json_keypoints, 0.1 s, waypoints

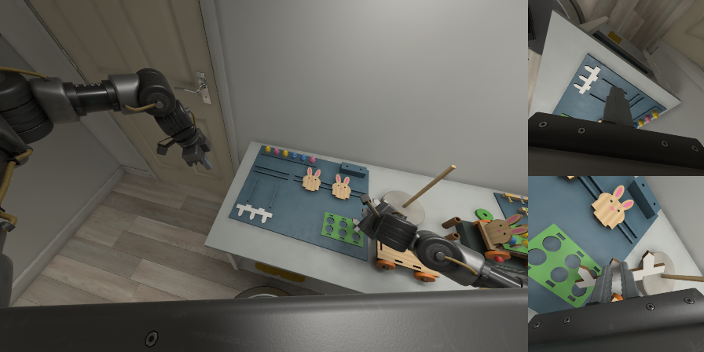R 414 -376 115, 60 -21 -77, 48 -67 56, 15. L 559 176 222, 2 -21 -98, 100 8 0, 0. Base. Camera 124 -3 750, 59 -2 -81, -3 -100 0
{"right": {"points": [341.1, -350.9, 207.0, 405.2, -364.6, 105.0, 421.9, -388.0, 124.5]}, "left": {"points": [556.4, 200.6, 339.7, 568.9, 176.5, 222.4, 549.0, 174.8, 222.3]}, "base": [0.0, 0.0, 0.000]}

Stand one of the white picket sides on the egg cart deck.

{"right": {"points": [337.1, -355.2, 208.4, 405.9, -373.9, 111.4, 414.9, -387.9, 122.5]}, "left": {"points": [556.3, 200.8, 339.7, 568.9, 177.2, 222.3, 549.0, 175.3, 222.3]}, "base": [-0.1, 0.0, 0.001]}
